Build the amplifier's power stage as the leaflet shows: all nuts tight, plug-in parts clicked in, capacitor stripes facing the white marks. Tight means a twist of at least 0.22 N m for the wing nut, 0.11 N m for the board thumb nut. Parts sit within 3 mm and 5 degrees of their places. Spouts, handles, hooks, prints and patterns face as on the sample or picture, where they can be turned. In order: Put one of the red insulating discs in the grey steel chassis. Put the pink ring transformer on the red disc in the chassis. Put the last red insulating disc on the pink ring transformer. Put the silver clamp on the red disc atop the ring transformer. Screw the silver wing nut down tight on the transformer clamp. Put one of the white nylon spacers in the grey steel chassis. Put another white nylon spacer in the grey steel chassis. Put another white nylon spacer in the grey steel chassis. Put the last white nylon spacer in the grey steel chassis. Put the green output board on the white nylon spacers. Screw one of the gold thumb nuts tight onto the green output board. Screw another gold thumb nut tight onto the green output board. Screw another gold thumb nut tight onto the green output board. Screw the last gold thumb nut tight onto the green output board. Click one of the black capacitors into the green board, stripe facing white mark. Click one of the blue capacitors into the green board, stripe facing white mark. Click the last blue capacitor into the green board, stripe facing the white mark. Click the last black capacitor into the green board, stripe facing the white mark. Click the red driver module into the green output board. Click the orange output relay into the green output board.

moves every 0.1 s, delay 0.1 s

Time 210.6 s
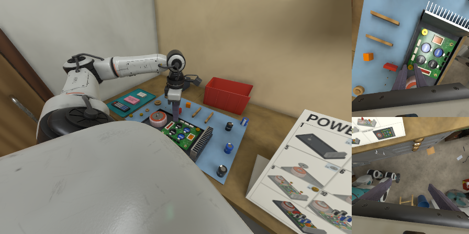C543 R598560166500600500553500415128e553507107 L501601355501600500488500401023e427539344 E558542

L500500500500500500477
hold
hold
hold
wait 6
L500500500500512500500
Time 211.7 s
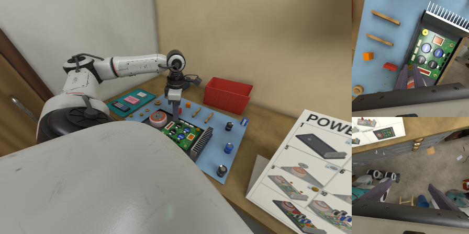C543 R598560166500600500553500415128e553508107 L501601355501600500488500401016e427539344 E558542

L500500500500533500500
L500500500500548500500
L500500500500552500500
L500500500500552501500
L500500500500552500500
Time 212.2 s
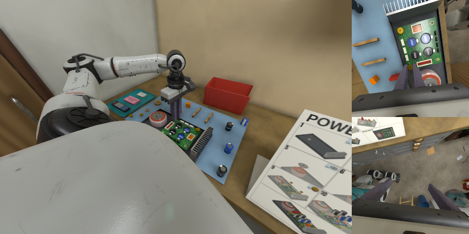C543 R598560166500600500553500415128e553508107 L501601355500600500425500434016e427539344 E558542

L500500500500553500500
L500500500500553500500
L500500500500553500500
L500500500500552500500
L500500500500552500500
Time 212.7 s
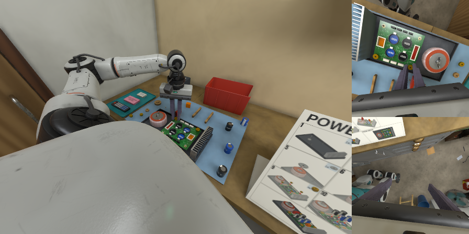C543 R598560166500600500553500415128e553508107 L501601355500600500404500528016e427539344 E558542

L500500500500553500500
L500500500500553500500
L500500500500552500500
L500500500500552500500
L500500500500553500500
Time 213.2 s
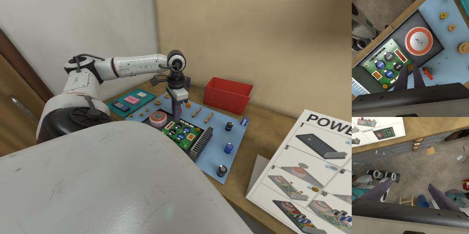C543 R598560166500600500553500415128e553507107 L501601355500600500462500592016e427539344 E558542

L500500500500553500500
L500500500500552500500
L500500500500552500500
L500500500500553500500
L500500500500553500500
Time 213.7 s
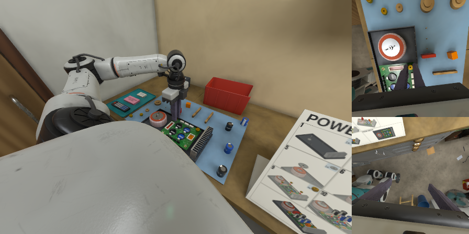C543 R598560166500600500553500415128e553507107 L501601355500600500565500576016e427539344 E558542

L500500500500552500500
L500500500500552500500
L500500500500553500500
L500500500500553500500
L500500500500552500500
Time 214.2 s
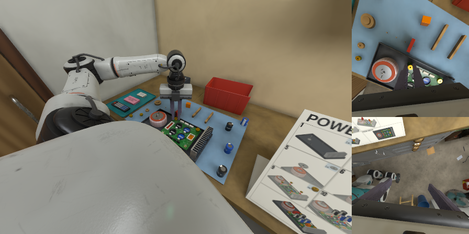C543 R598560166500600500553500415128e553507107 L501601355500600500599500486016e427539344 E558542

L500500500500552500500
L500500500500553500500
L500500500500547500500
L500500500500536500500
L500500500500524500500
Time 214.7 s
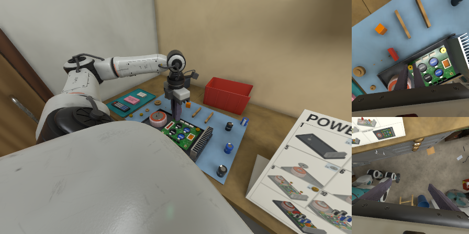C543 R598560166500600500553500415128e553507107 L501601355500600500548500412016e427539344 E558542

L500500500500515500500
L500500500500508500500
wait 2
L500500500500500500510
L500500500500500500507
hold
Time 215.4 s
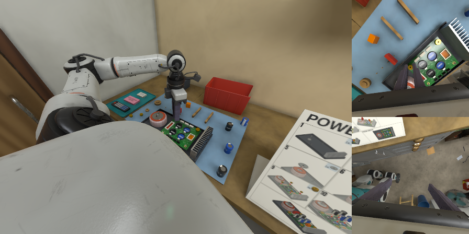C543 R598560166500600500553500415128e553508107 L501601355500600500529500404016e427539344 E558542

hold
hold
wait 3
L500500500500496500500
L500500500500477500500
L500500500500456500500
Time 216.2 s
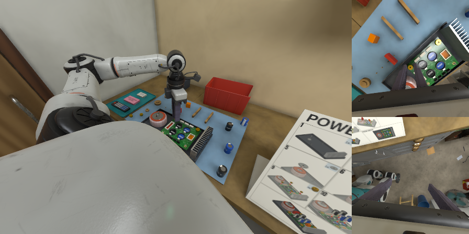C543 R598560166500600500553500415128e553507107 L501601355500600500530500405023e427539344 E558542

L500500500500447500500
L500500500500445500500
L500500500500445500500
L500500500500445500500
L500500500500445500500
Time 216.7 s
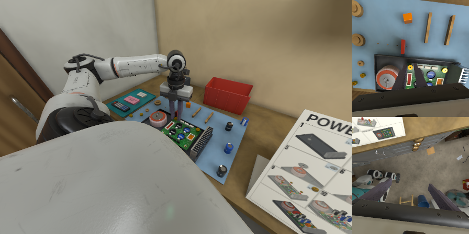C543 R598560166500600500553500415128e553507107 L501601355500600500596500471023e427539344 E558542

L500500500500445500500
L500500500500445500500
L500500500500445500500
L500500500500445500500
L500500500500445500500
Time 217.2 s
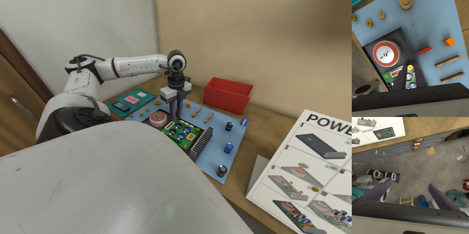C543 R598560166500600500553500415128e553507107 L501601355500600500573500568023e427540344 E558542

L500500500500445500500
L500500500500445500500
L500500500501445500500
L500500500501445500500
L500500500500445499500
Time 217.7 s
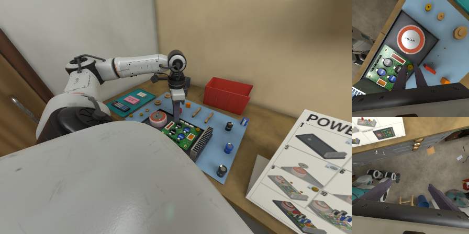C543 R598560166500600500553500415128e553507107 L501601355499600500478500597023e428540344 E558542

L500500500500445499500
L500500500500445500500
L500500500500445500500
L500500500500445500500
L500500500500445500500
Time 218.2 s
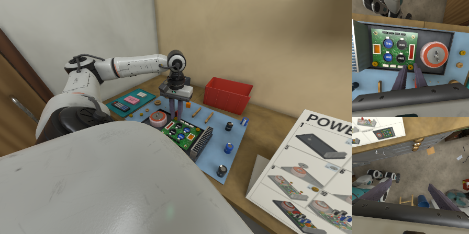C543 R598560166500600500553500415128e553507107 L501601355500600500404500529023e427539344 E558542

L500500500500445500500
L500500500500445500500
L500500500500445500500
L500500500500445500500
L500500500500445500500
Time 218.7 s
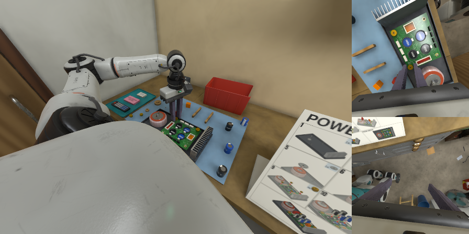C543 R598560166500600500553500415128e553507107 L501601355500600500420500440023e427539344 E558542

L500500500500449500500
L500500500500469500500
L500500500500489500500
hold
L500500500500500500477
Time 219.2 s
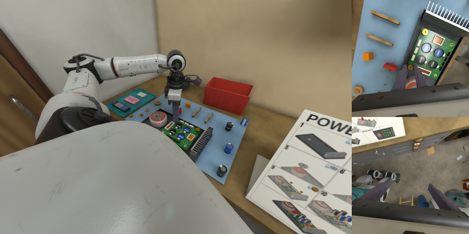C543 R598560166500600500553500415128e553507107 L501601355500600500488500401023e427539344 E558542

hold
hold
hold
hold
hold
L500500500500504500500
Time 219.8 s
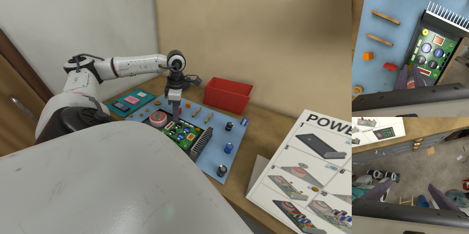C543 R598560166500600500553500415128e553508107 L501601355500600500488500401017e427539344 E558542

L500500500500523500500
L500500500500542500500
L500500500500550500500
L500500500500552500500
L500500500500553500500
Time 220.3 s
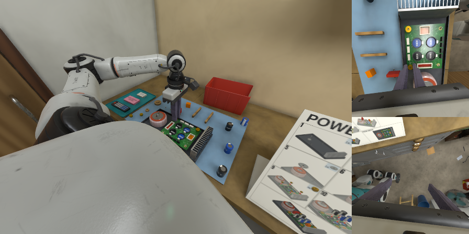C543 R598560166500600500553500415128e553507107 L501601355500600500440500420017e427539344 E558542

L500500500500553500500
L500500500500552500500
L500500500500552500500
L500500500500553500500
L500500500500553500500
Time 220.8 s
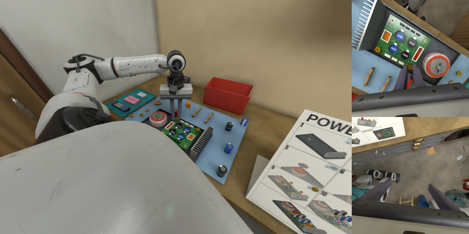C543 R598560166500600500553500415128e553507107 L501601355500600500400500498017e427539344 E558542

L500500500500552500500
L500500500500552500500
L500500500500553500500
L500500500500553500500
L500500500500553500500
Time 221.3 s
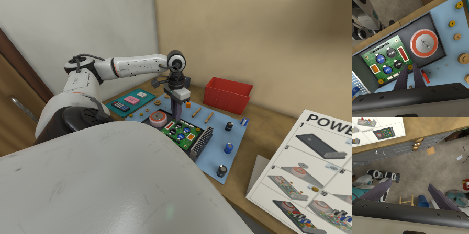C543 R598560166500600500553500415128e553507107 L501601355500600500453500588017e427539344 E558542

L500500500500552500500
L500500500500552500500
L500500500500553500500
L500500500500553500500
L500500500500552500500
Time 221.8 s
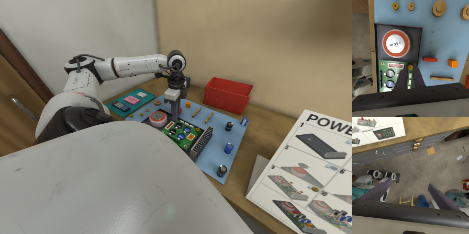C543 R598560166500600500553500415128e553507107 L501601355500600500549500587017e427539344 E558542

L500500500500552500500
L500500500500553500500
L500500500500553500500
L500500500500552500500
L500500500500552500500
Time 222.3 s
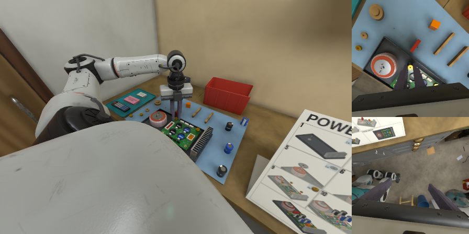C543 R598560166500600500553500415128e553507107 L501601355500600500600500506017e427539344 E558542

L500500500500553500500
L500500500500553500500
L500500500500551500500
L500500500500541500500
L500500500500530500500
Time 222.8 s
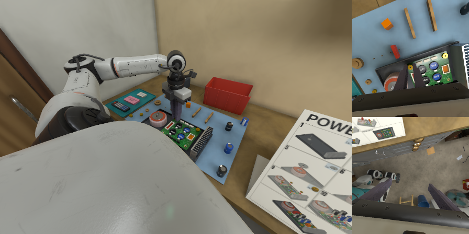C543 R598560166500600500553500415128e553507107 L501601355500600500560500420017e427539344 E558542

L500500500500519500500
L500500500500511500500
L500500500500505500500
hold
hold
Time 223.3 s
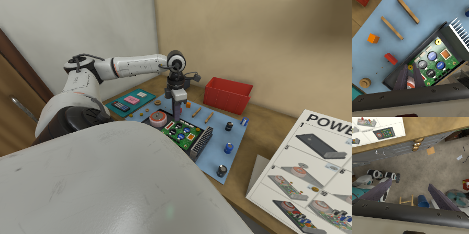C543 R598560166500600500553500415128e553507107 L501601355500600500530500404017e427539344 E558542

L500500500500500500510
L500500500500500500506
hold
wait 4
L500499500
L500499500500488500500
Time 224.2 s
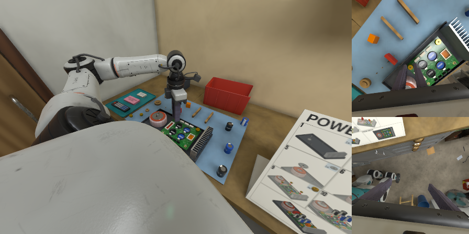C543 R598560166500600500553500415128e553507107 L501601355500600500530500404023e427539344 E558542

L500500500500468500500
L500500500500454500500
L500500500500449500500
L500500500500449500500
L500500500500449499500
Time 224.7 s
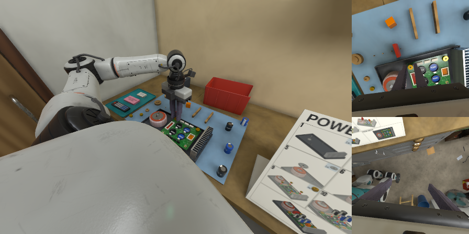C543 R598560166500600500553500415128e553507107 L501601355500600500579500439023e427539344 E558542

L500500500500449499500
L500500500500449500500
L500500500500449500500
L500500500500449500500
L500500500500449500500
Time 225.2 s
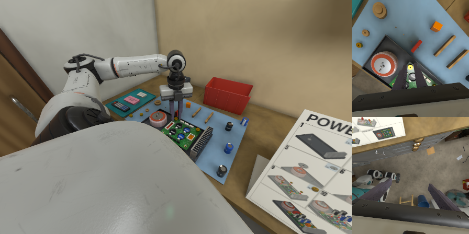C543 R598560166500600500553500415128e553507107 L501601355500600501595500531023e427539344 E558542

L500501500500448500500
L500500500500448500500
L500499500500449500500
L500499500500449499500
L500500500500449499500
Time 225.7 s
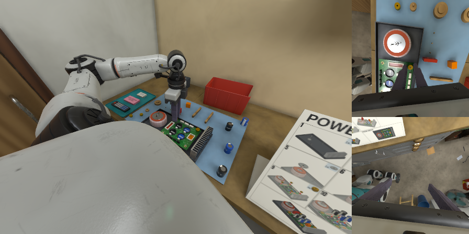C543 R598560166500600500553500415128e553507107 L501601355499600500537500593023e427540344 E558542

L500500500500449500500
L501500500500449500500
L500500500500449500500
L500500500500449500500
L500500500500449500500
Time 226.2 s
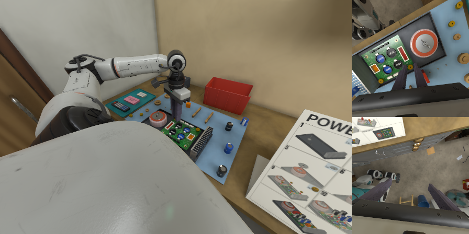C543 R598560166500600500553500415128e553507107 L501601355500600500436500577023e427540344 E558542

L500500500500449500500
L500500500500460500500
L500501500500481500500
hold
hold
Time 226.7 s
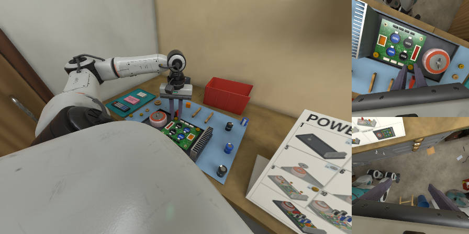C543 R598560166500600500553500415128e553508107 L501601355500600500401500513023e427540344 E558542

L500500500500500500477
hold
hold
hold
L500500500500504500500
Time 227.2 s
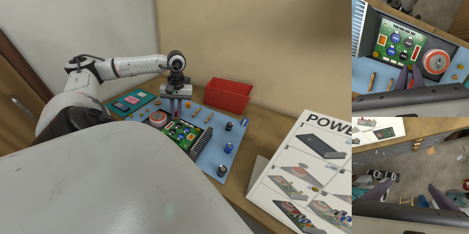C543 R598560166500600500553500415128e553507107 L501601355500600500401500512016e427540344 E558542

L500500500500523500500
L500500500500542500500
L500500500500551500500
L500500500500553500500
L500500500500553500500
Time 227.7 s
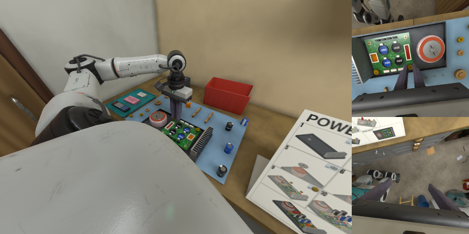C543 R598560166500600500553500415128e553507107 L501601355500600500427500569016e427540344 E558542

L500500500500553500500
L500500500500553500500
L500500500500553500500
L500500500500553500500
L500500500500553500500
